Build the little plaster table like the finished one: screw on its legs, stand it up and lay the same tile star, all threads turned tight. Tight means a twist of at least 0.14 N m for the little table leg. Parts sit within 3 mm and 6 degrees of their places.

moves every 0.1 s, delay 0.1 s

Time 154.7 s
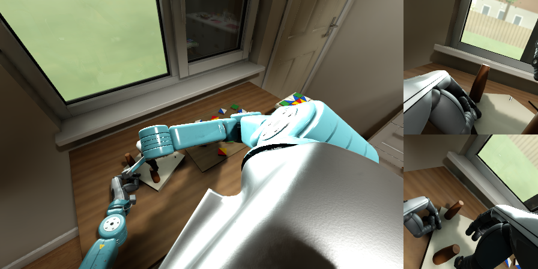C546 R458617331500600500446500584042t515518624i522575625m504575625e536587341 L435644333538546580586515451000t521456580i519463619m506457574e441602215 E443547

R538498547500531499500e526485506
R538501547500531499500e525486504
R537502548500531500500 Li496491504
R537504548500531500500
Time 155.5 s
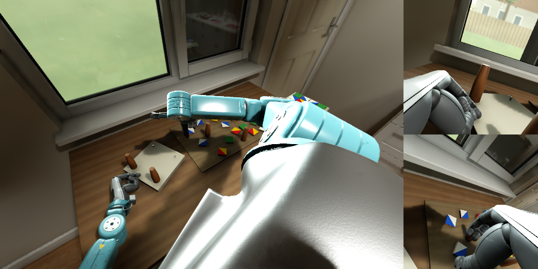C546 R490617370500600499533501594042t515518624i522575625m504575625e555576344 L435644333538546580586515451000t521456580i519463619m506457574e441602215 E443547

R534510545501529500500e503495502
R528511537500524500500
R521509527500518499500
R511506514501510499500
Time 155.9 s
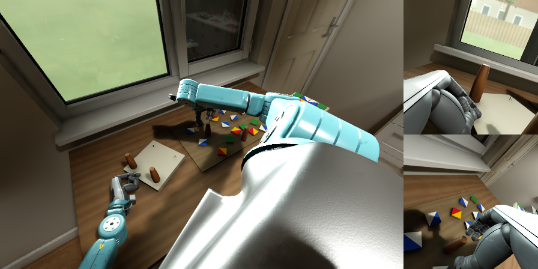C547 R505621387499600499568501573042t515518624i522575625m504575625e556574345 L435644333538546580586515451000t521456580i519463619m506457574e440602215 E443547

hold
R499501501
R499501501500500500500
hold
R499506501
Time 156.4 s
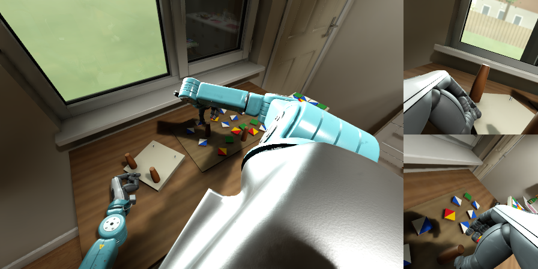C546 R508622391500600500575500567042t515518624i522575625m504575625e556574345 L435644333538546580586515451000t521456580i519463619m506457574e440602215 E443547

R499516501500499500500
R499525501
R499530500500499500500
R499530500
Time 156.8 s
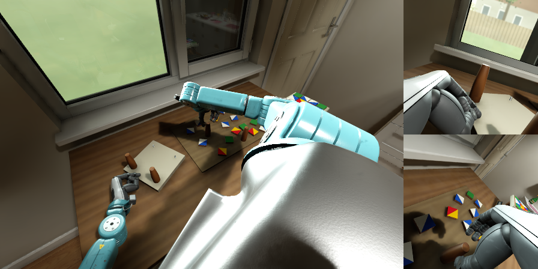C546 R508627391500600500574500567042t515518624i522575625m504575625e555577344 L435644333538546580586515451000t521456580i519463619m506457574e440602215 E443547

R499527501
R499519501t500505500i500495500m500495500
R500510501t500511500i500489500m500490500
Rt500511500i500489500m500489500
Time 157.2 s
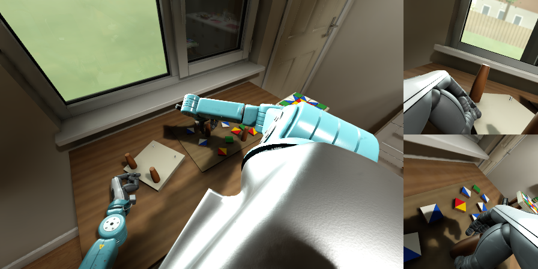C547 R508638391500600500574500567040t515519624i521574625m504574625e554581341 L435644333538546580586515451000t521456580i519463619m506457574e441602215 E443547

Rt500510500i500490500m500490500
R499500501t501503499i499498499m501500500
Rt501509497i499495498m501500499
Rt502516495i499492497m501498498
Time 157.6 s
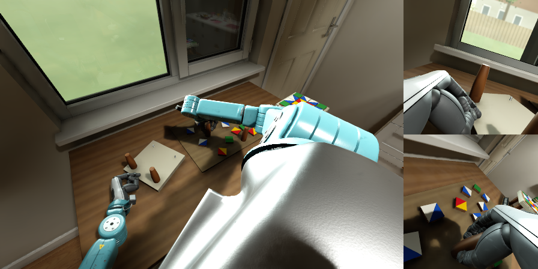C546 R508639391500600500574500567022t515528625i522564626m504564626e554581341 L435644333538546580586515451000t521456580i519463619m506457574e440602215 E443547

Ri500490497m500496498
R498493500499497500500t501510498i500492498 Li496492504
R495478499499493500500
R488473497500483500500t500510497m500496499e511481508
